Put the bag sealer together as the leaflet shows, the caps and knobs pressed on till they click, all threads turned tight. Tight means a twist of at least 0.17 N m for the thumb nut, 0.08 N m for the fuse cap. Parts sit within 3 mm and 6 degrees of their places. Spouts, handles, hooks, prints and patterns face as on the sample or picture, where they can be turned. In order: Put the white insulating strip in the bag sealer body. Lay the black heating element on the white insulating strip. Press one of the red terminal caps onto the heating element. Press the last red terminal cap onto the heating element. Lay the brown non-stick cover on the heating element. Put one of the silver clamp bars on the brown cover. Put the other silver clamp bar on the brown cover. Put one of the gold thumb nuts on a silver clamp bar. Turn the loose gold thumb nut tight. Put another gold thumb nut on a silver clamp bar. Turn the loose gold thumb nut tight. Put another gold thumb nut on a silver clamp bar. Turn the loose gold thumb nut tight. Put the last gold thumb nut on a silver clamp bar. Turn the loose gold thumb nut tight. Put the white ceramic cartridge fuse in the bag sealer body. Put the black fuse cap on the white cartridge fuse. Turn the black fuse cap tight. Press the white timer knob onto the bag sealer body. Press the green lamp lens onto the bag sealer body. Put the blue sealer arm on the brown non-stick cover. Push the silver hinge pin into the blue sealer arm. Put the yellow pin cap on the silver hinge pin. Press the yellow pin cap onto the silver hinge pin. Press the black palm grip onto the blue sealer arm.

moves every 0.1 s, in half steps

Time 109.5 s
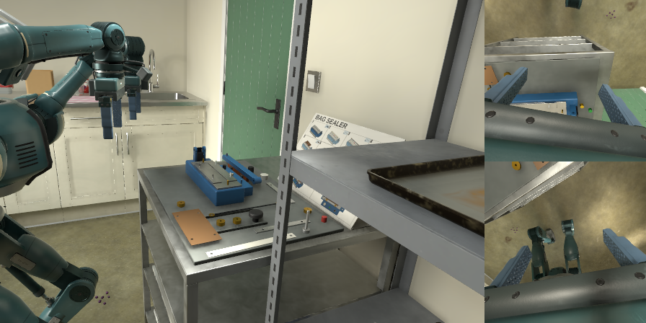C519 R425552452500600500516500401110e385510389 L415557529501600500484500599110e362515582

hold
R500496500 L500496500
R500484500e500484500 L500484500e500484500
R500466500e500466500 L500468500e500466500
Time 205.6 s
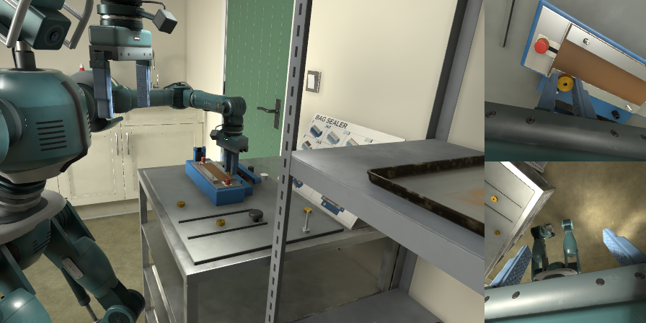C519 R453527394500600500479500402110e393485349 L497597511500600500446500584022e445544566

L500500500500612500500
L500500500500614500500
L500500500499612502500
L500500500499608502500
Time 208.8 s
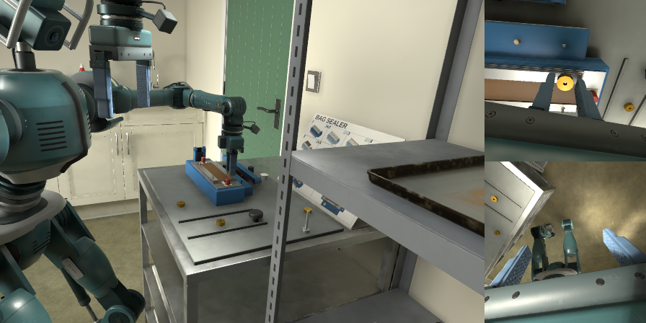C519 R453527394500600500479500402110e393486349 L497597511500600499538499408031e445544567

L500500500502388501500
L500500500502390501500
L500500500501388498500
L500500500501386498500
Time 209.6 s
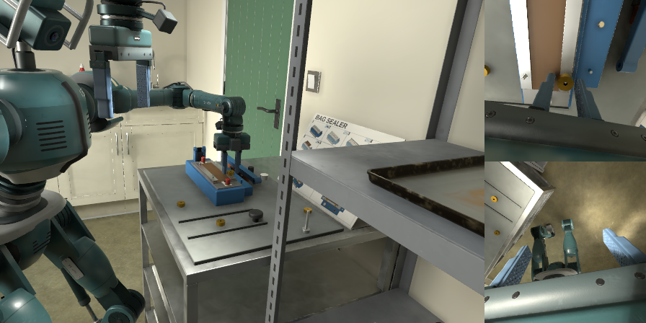C519 R453527394500600500479500402110e393485349 L497597511501600499593500536031e444544567

L500500500500488500500
L500500500500536500500e503492500
L500500500500576500492
L500500500500600500500
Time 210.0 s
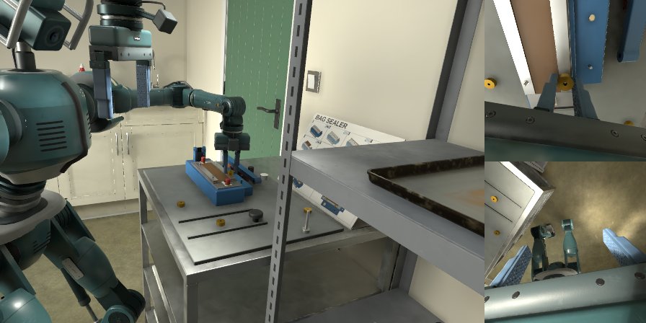C519 R453527394500600500479500402110e393486349 L497597511501600499600499503024e444543567

L500500500500610500500
L500500500500612500500
L500500500500612500500
L500500500499612502500
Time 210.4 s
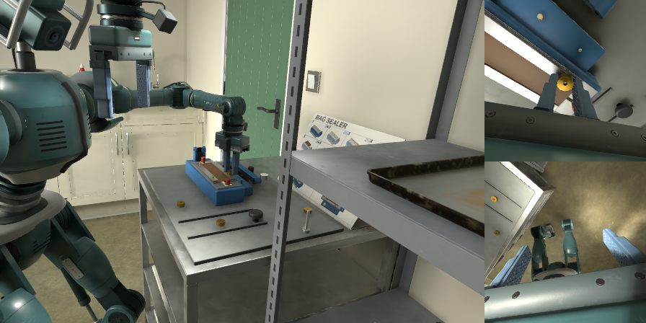C519 R453527394500600500479500402110e393486349 L497597511500600499570499428024e444544567

L498500499499612502500e503492500
L498500499500612500500
L498500499500612500500
L500500500500612500500
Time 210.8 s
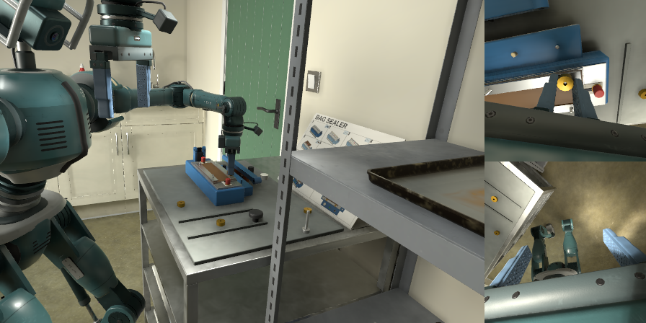C519 R453527394500600500479500402110e393485349 L497597511500600500494500400024e445543566

L500500500499612502500
L500500500499612502500
L500500500499614502500
L500500500497612500500e497498503
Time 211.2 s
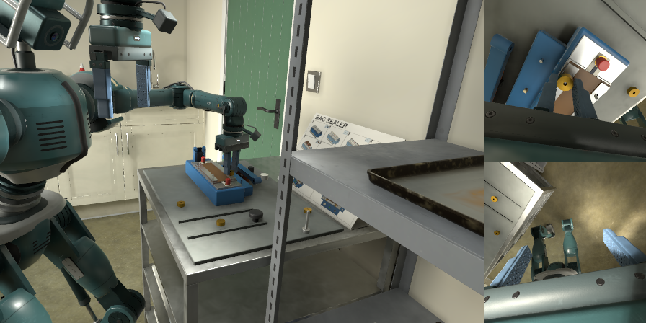C519 R453527394500600500479500402110e393485349 L497597511499600500422500438024e445544566

L500500500497612500500
L500500500499612502500
L500500500499612502500
L500500500499614502500e502494501
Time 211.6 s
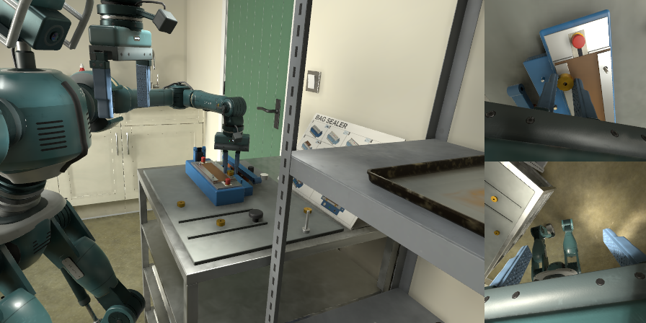C519 R453527394500600500479500402110e393485349 L497597511500600500401500516024e445544566

L500500500499614502500
L500500500500612500500
L500500500500612500500
L500500500499612502500
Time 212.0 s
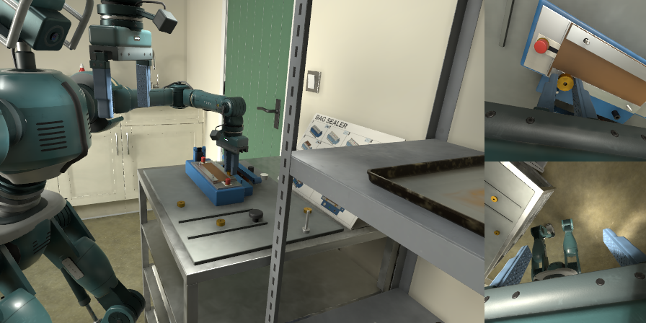C519 R453527394500600500479500402110e393486349 L497597511500600500446500584024e445543566

L500500500499612502500
L500500500500612500500
L500500500500614500500e500492503
L500500500500608500504
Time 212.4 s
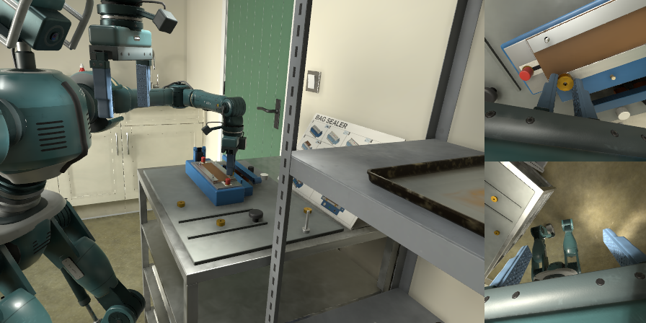C519 R453527394500600500479500402110e393486349 L497597511500600500526500597024e445543566

L500500500499588502500
L500500500499564502500
L500500500500534500500
hold
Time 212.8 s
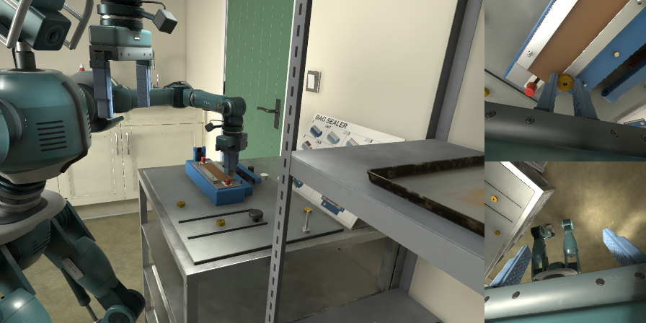C519 R453527394500600500479500402110e393485349 L497597511500600500561500579024e445543566

hold
hold
hold
L500500500500476500510
L500500500500450500507
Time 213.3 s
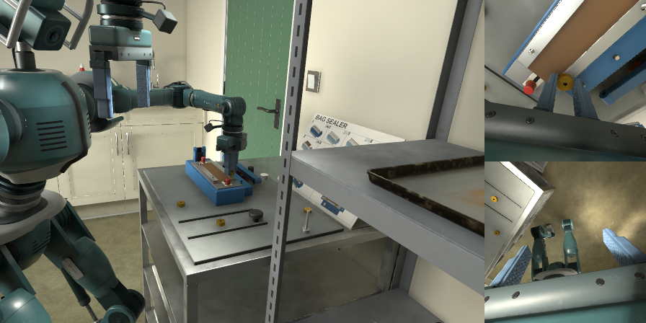C519 R453527394500600500479500402110e393485349 L497597511500600500551500586029e445543566

L500500500500422500500
L500500500500400500500
L500500500501390498500
L500500500501388498500e502494501
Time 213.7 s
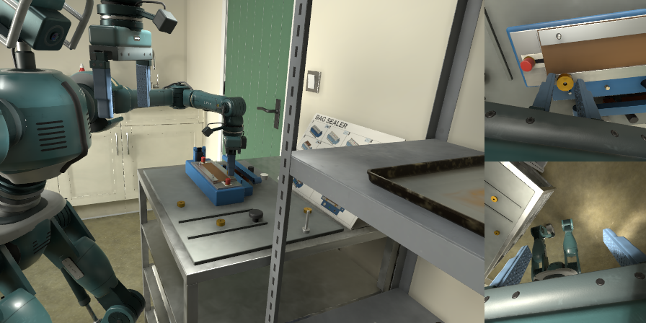C519 R453527394500600500479500402110e393486349 L497598511500600500490500600031e445544566

L500500500500388500500
L500500500500390500500
L500500500500388500500
L500500500500388500500
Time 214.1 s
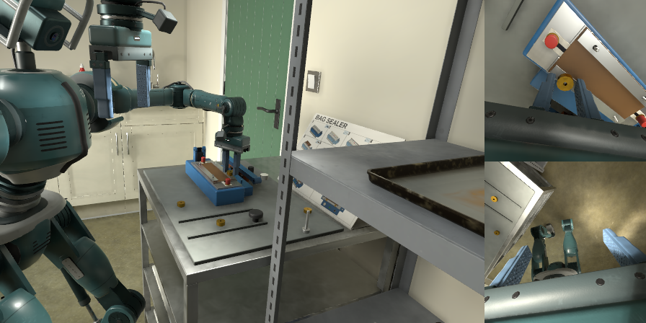C519 R453527394500600500479500402110e393486349 L497597511500600500414500551031e445543566

L500500500500388500500
L500500500503388500500
L500500500503388500500e503492500
L500500500500388500500
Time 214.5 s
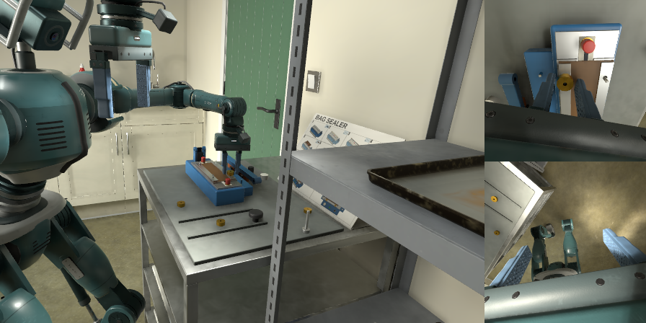C519 R453527394500600500479500402110e393486349 L497598511499600500404500471031e445543566

L500500500500388500500
L500500500500388500500
L500500500501388498500
L500500500501386498500
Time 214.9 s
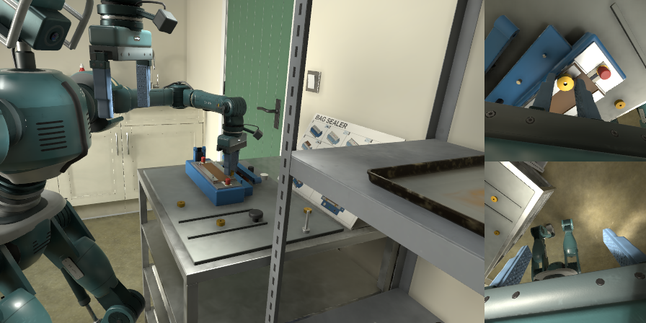C519 R453527394500600500479500402110e393485349 L497598511500600500458500409031e445544566

L498500499500388500500
L500500500500388500500e502494501
L500500500502388501500
L500498500500388500500
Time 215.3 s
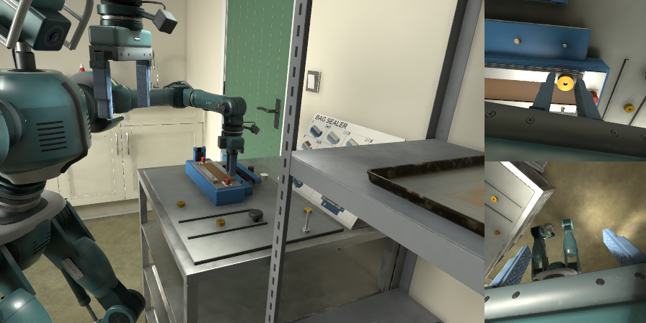C519 R453527394500600500479500402110e393486349 L497597511499600499539500408031e445543566

L500500500501390498500
L500500500501388498500
L501500498500386500500
L500500500500388500500
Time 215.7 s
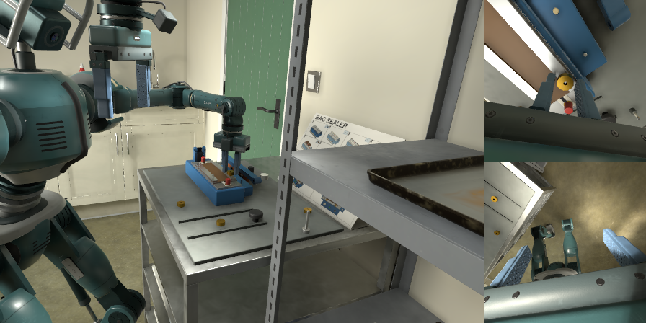C519 R453527394500600500479500402110e393486349 L497597511500600499594499467031e444544567

L500500500502388501500e503492500
L500500500502392501500
L501500498500412500500
L500502500500440500488
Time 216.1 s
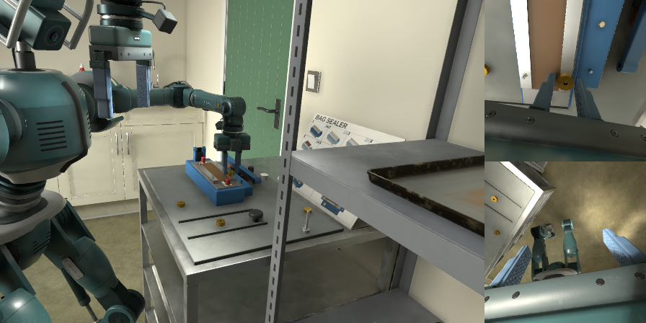C519 R453527394500600500479500402110e393485349 L497598511500600500593500536031e445543566

L500500500500488500500
L500500500500536500500
L500500500500576500500
L500500500500600500500
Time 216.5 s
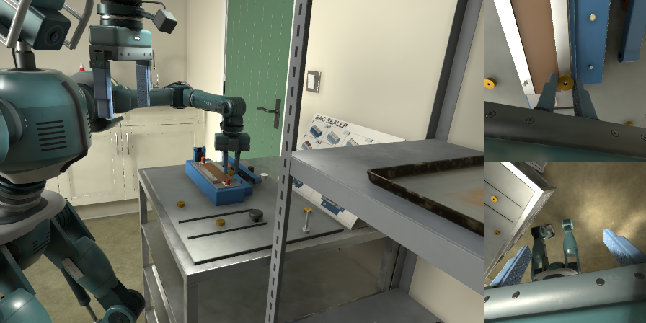C519 R453527394500600500479500402110e393485349 L497598511500600500600500504024e445544566

L500500500499610502492
L500500500499612502500
L500500500500612500500e500492503
L500500500500612500500
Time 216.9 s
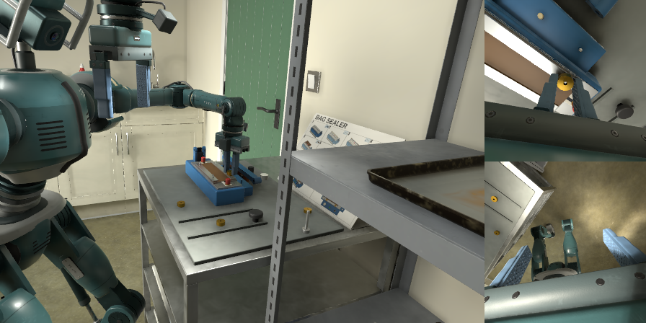C519 R453527394500600500479500402110e393486349 L497598511500600500570500429024e445543566

L500500500499612502500
L500500500499612502500
L500500500498612499500
L500500500498614499500
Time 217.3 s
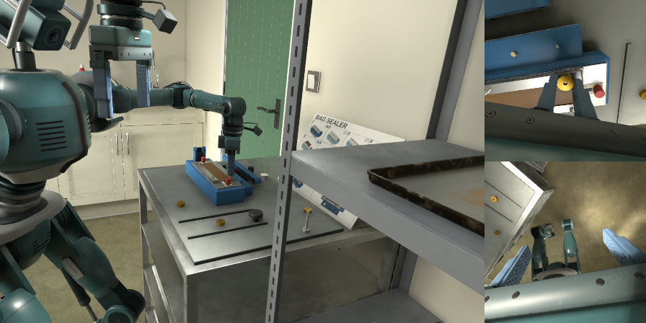C519 R453527394500600500479500402110e393486349 L497598511500600500494500400024e445544566

L500500500497612500500
L501500498499612502500
L501500498499612502500e503492500
L501500498499610502500
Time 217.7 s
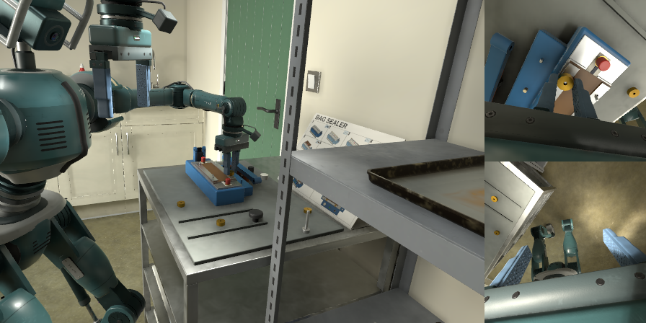C519 R453527394500600500479500402110e393485349 L497598512500600501422500437024e445543566

L501500498497614500500
L501500498497614500500
L500500497499612502500
L498500499499612502500
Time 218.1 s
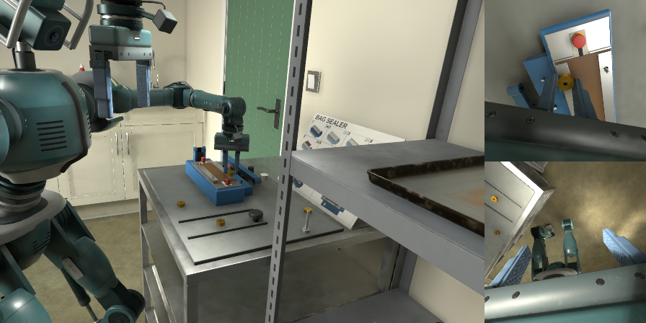C519 R453527394500600500479500402110e393485349 L497598512500600501401500516024e445544566

L498500499499614502500
L498500499499612502504e503494500
L498500499499612502500
L498500499499612502500
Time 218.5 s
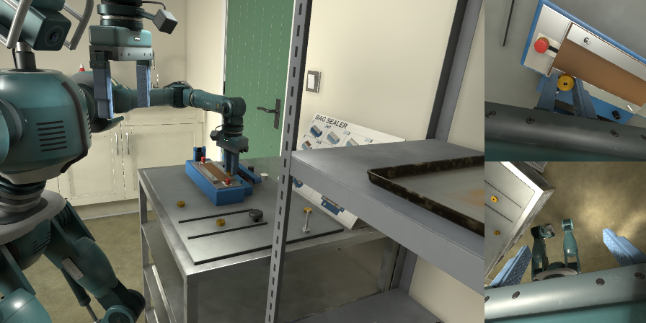C519 R453527394500600500479500402110e393486349 L497598512500600500445500584024e445543566

L498500499499612502500
L498500499500612500500
L498500499500612500500
L498500499499610502500
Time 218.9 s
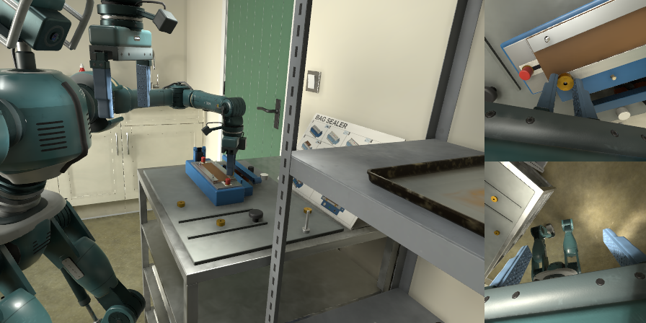C519 R453527394500600500479500402110e393486349 L497598511501600500525500597024e445544566

L498500499499588502500e502492501
L498500499500564500500
L500500500500536500500
hold
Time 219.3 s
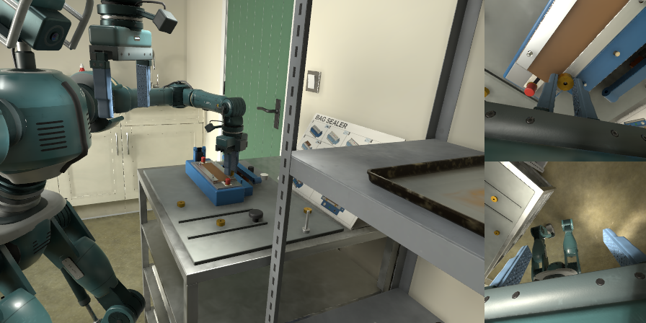C519 R453527394500600500479500402110e393485349 L497598511501600500561500579024e445543566

hold
L499500502500476500510
L499500502500450500507
L500500500500422500500
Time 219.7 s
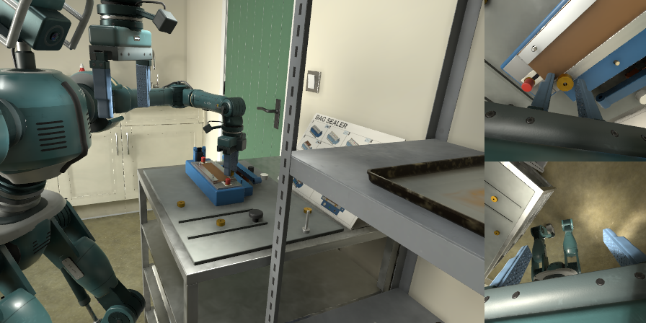C519 R453527394500600500479500402110e393486349 L497598511501600500540500592031e445543567

L500500500500400500500
L500500500502390501500
L500500500502388501500
L500500500500388500500
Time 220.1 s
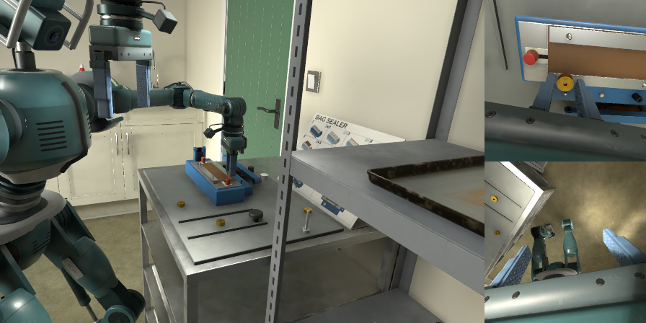C519 R453527394500600500479500402110e393486349 L497598511500600500460500592031e445544566

L500500500501388498500e500492503
L500500500501388498500
L500498500500388500500
L500500500500388500500
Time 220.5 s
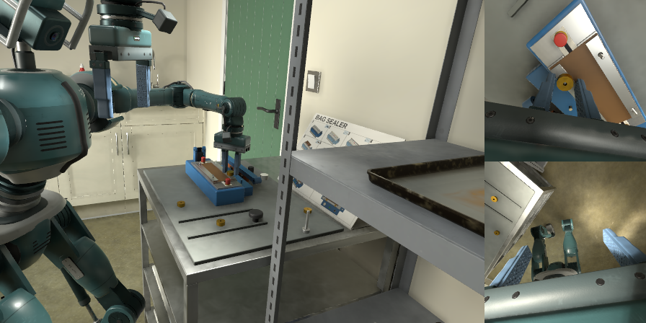C519 R453527394500600500479500402110e393485349 L497598511500600500405500532031e445543566

L500500500500388500500
L500500500500390500500
L500500500500386500500
L500500500501388498500
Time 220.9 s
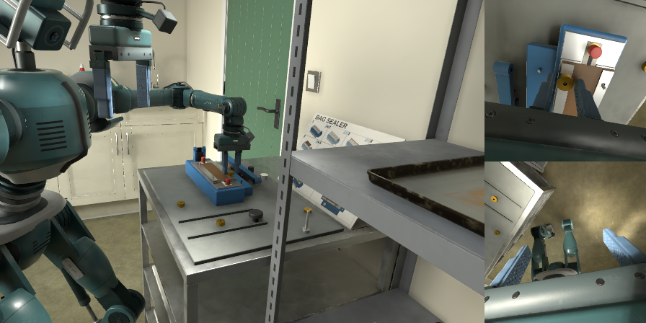C519 R453527394500600500479500402110e393485349 L497598511500600499413499452031e445544566

L500500500503388500500e502492501
L500500500502388501500
L501500498500388500500
L500500500500388500500
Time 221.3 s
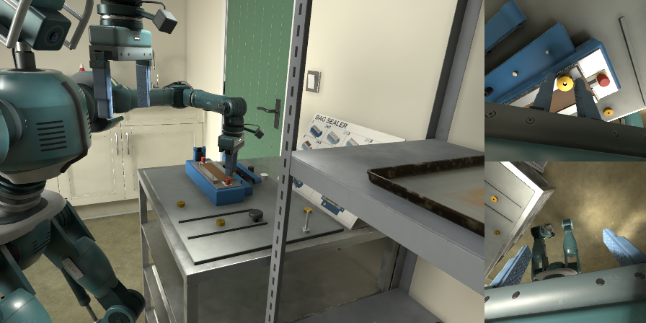C519 R453527394500600500479500402110e393486349 L497598511499600499477499403031e445543566

L500500500501386498500
L500500500501388498500
L500500500500388500500
L500500500500388500500
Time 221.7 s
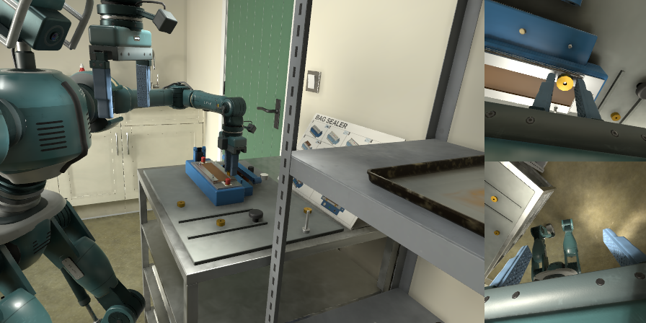C519 R453527394500600500479500402110e393485349 L497598511500600499557499418031e445544566

L500500500502388501500e503494500
L500500500502388501500
L500500500501388498500
L500500500501388498500
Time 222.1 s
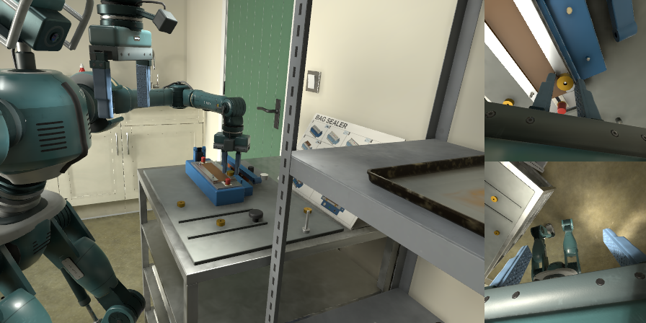C519 R453527394500600500479500402110e393486349 L497598511500600500599500487031e445544566

L500500500500390500500
L500500500500412500500
L500500500500442500469
L500500500500488500500
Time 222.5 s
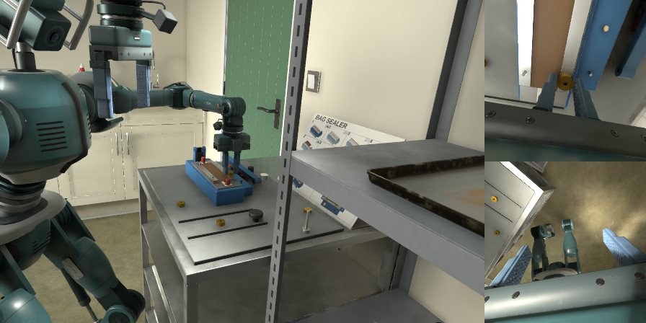C519 R453527394500600500479500402110e393486349 L497598511501600500591500541023e445544567

L500500500500536500500e499496502
L500500500500576500500
L500500500500600500500
L500500500499608502500
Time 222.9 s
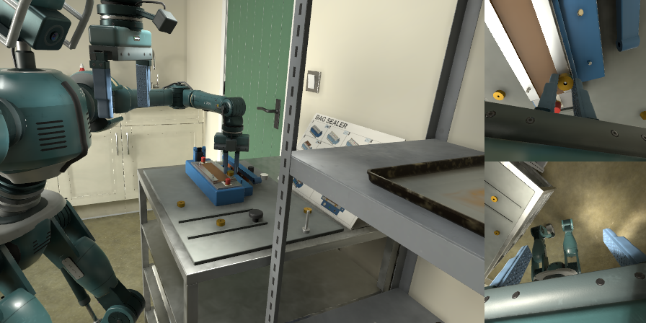C519 R453527394500600500479500402110e393485349 L497598511500600500599499483022e445544567

L500500500499610502500e502494501
L500500500500612500500
L500500500500612500500
L500500500499612502500
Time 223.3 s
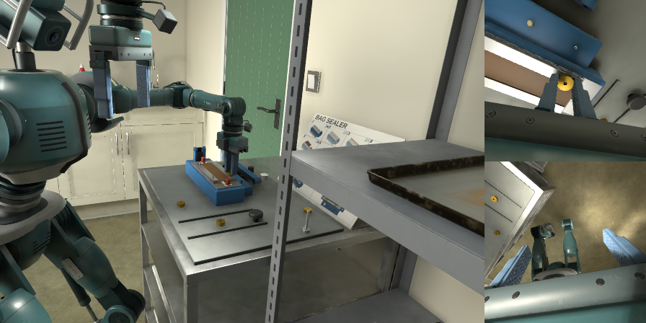C519 R453527394500600500479500402110e393486349 L497598511500600500555500416022e445543566

L500500500499612502500
L500500500500612500500
L500500500500612500500e499498502
L500500500499610502500
